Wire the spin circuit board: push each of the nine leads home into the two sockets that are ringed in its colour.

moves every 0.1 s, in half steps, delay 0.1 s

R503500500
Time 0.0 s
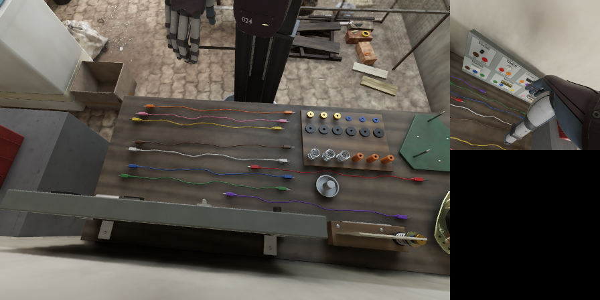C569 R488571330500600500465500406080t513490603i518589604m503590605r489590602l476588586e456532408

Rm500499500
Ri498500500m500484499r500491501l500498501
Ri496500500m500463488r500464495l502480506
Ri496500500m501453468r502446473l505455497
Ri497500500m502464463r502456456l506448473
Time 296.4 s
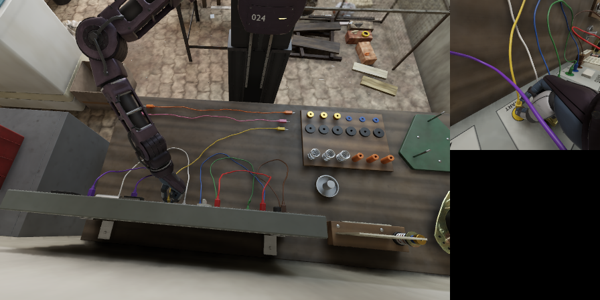C569 R452667268464557426586550497001t514530604i515548606m506538553r492536547l482535543e428590348

Rt502524489i503474486
Rt502525489i504473486
hold
hold
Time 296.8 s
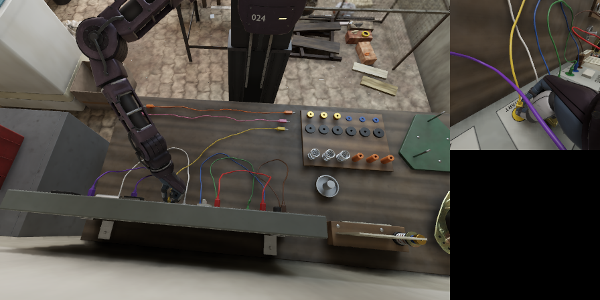C569 R452667268464557426586550497001t513530605i514548606m506538553r492536547l482535543e428590348

R501500499t502518493i503481492
R501500504t501506498i501494498
R501500507500502500500t500499500i501501500
R501502513t500497500i501503500
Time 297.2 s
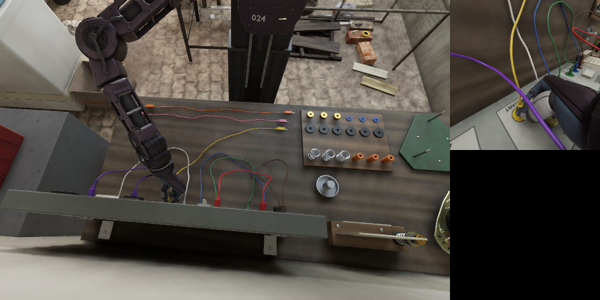C569 R452667269464557426586550496002t513529605i514549606m506538553r492536547l482535543e427590349

R502504523501506499500t500495500i500506500
R503506530503508500500i499505499m500499504r500500501l500499501
R503502521503506500500t500498500i499503499m500498506r500498505l500498504
Rt500501500m500499505r500499504l500499503
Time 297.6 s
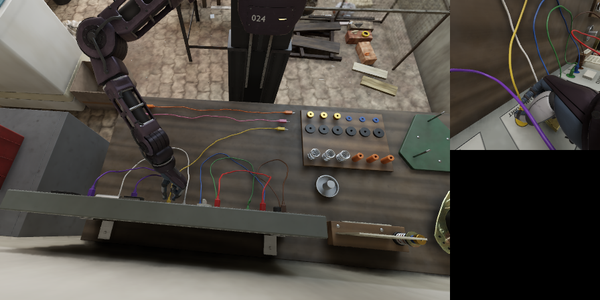C569 R452668274461558428586550493008t513524605i513554605m506537556r492536548l482534544e425592353

Ri500499500r500498506l501499505
Ri500499500m500500502
Rt500506500i500496500m499500504r500499504l501499504
R500498500i500495500
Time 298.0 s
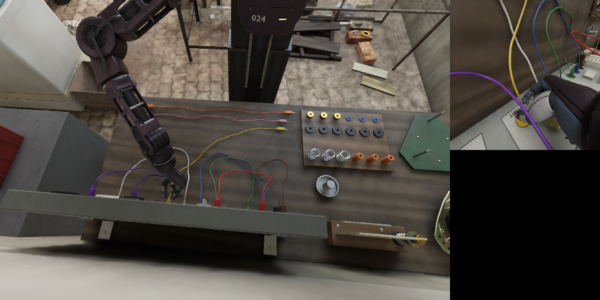C569 R452668273461558429586550493005t513526605i513553605m506537560r492534554l482533549e425592353

Rt500505500i500495500l500500501
R503498500t499505500i500495500m500500501
R503498500t499505500i500495500
Rt500505500i501495500
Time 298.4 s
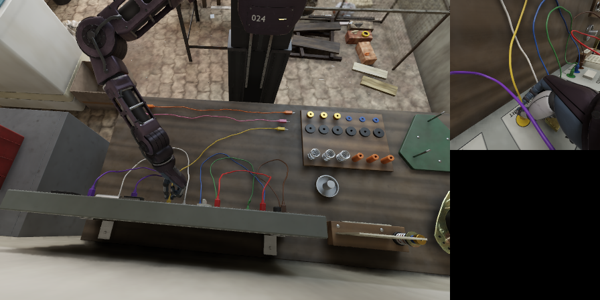C569 R452668273461558429586550494000t513532605i513548606m505537562r492534555l482533550e425592353

R501498499t500504499i501496499
R502496493t501510497i502490497m500500498r500500498l500500499
R502496487t500511496i501489496m500500497l501500498
R504496483r500500497
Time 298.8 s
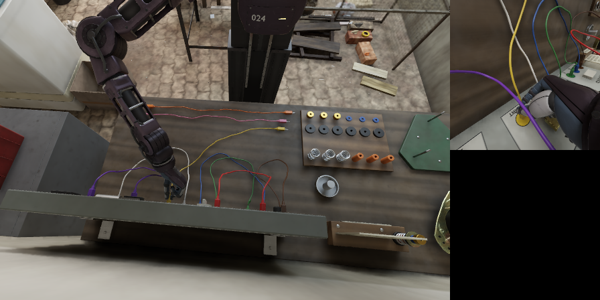C569 R452668273461558429586550494000t514533605i514547606m505537561r492534554l482533549e426592352

R502496479m500500497l501500498
R501496477r500500498l500500498
R502496479m500500497r500500498l500500498
R501500480
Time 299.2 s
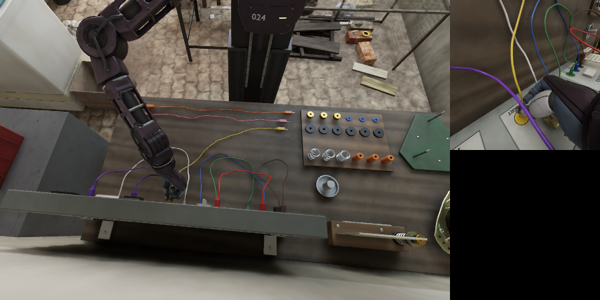C569 R453667272461559429586550494000t515533605i514546606m505537557r492533552l482533547e427591350

R500502479i502490497m500500497r500500498l500500498
R498502480
R495498480
R495498480
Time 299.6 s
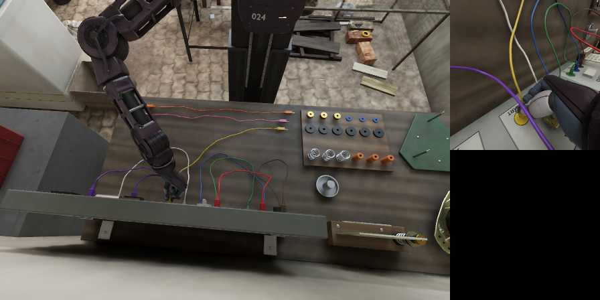C569 R452668271461559429586550494000t516533605i515546606m505537555r492533550l482533545e427591350

Rm500501499r500501499l500501499
hold
hold
R502498496
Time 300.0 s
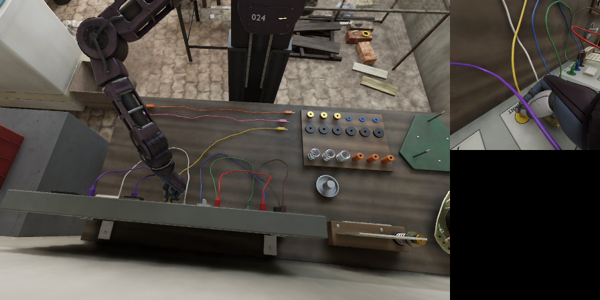C569 R452668270461559429586550494000t516534605i515546606m505538554r492534549l482534544e427591350

R503500503r500501499l500501500
R504500507
R505498509t499510497
R505498509t499505498i500494498m500499502r500500501l500500501
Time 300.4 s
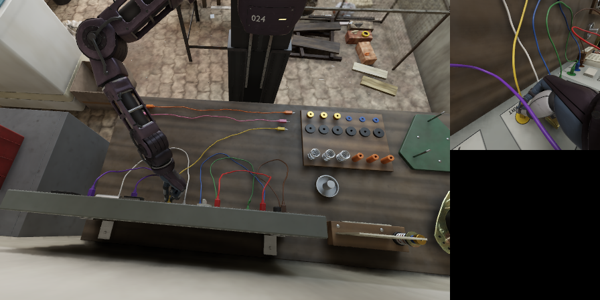C569 R452668271461558429586550493000t514533605i514546606m505538554r492535548l482535544e426592351

R505496509t499497499i499503499m500500505r500499504l501498503
R509490516t499491499i498509499m500500505r500499507l501498505
R516482526499502499500t500490499i499509499m500500503l500499503
R532476544503508492500i499508500m500500502
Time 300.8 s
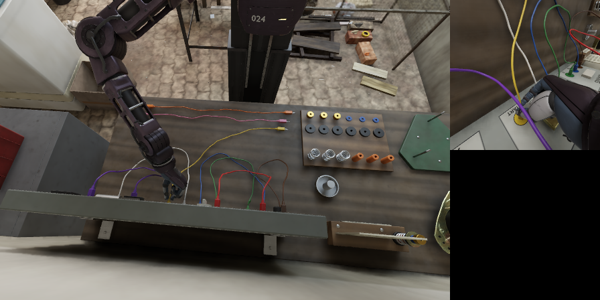C569 R453666274461558429587550493005t513527604i513552605m505537559r492534554l482533548e424592354

R551472559508516485500t500496500i500504500m500500502l500500502
R571476568511524476500i500501500
R581484567514530471500m500500502
R581492562516534467500e501518510
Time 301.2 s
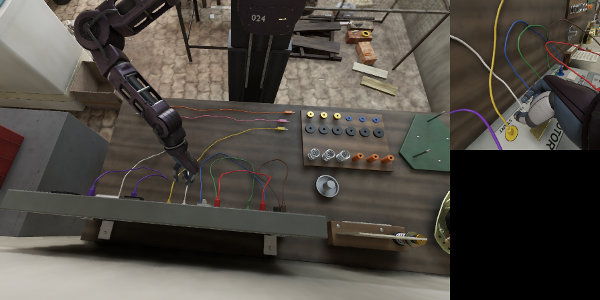C569 R467662288460570440591536481011t513523604i513556605m505537561r492534555l482533550e422594360

R575496556516536464500e504518504
R570498550517538463500m500499501e505524506
R563502545519538461500
R558502539517538463500
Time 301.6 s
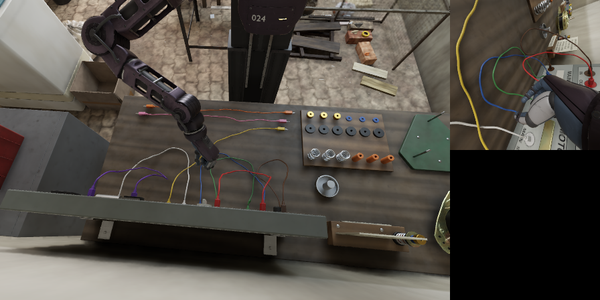C569 R482662299468586460590515459011t513523604i513556605m505537562r492534555l482533550e423599361

R554500538517538463500
R552500536516538461500
R549502536516536461500
R548502535517538463500
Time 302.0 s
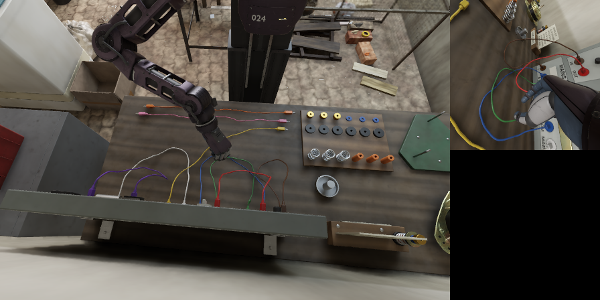C569 R493663308485596478577497436011t513523604i513556605m505536562r492534555l482533550e425606364

R547502533517538463500
R548502535517538463500
R548502538517536463500
R549502539517536463500
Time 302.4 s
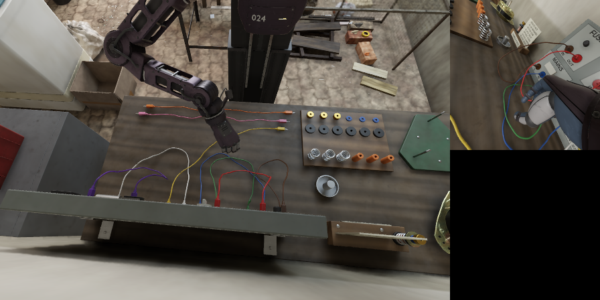C569 R504663316509599492554488417011t513523604i513556605m505536562r492534555l482533550e427614369

R552504539517538463500
R556504544516538464500
R562506547516538464500e534554543
R570508553516536464500e545560549
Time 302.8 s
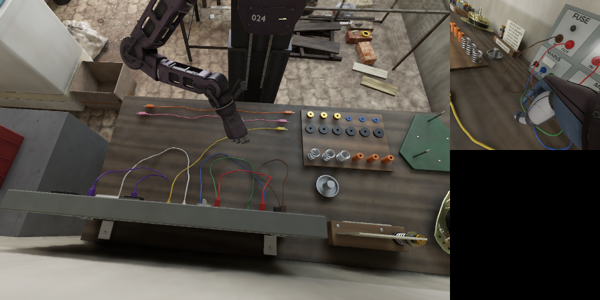C569 R516664325535594498525489404011t513523604i513556605m505536562r492534555l482533550e434625377

R578512559516536464500e558568561
R582518560516532467500
R581526556513528472500
R565536541509520481500
